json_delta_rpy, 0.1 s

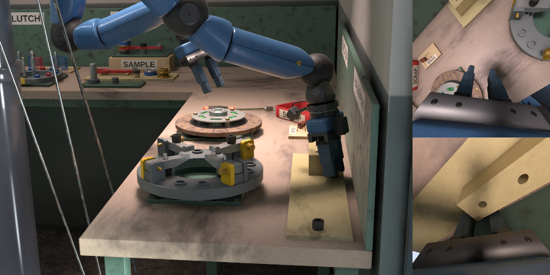R 641 -189 28, 16 -14 -98, 66 75 0, 32. L 400 67 177, 38 -18 -91, -85 -45 -26, 30. Base. Camera 228 -1557 511, 9 96 -28, 99 -10 -2

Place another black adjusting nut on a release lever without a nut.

{"right": {"position": {"x": 0.5, "y": 0.1, "z": -0.3}, "grip": 0.00}}
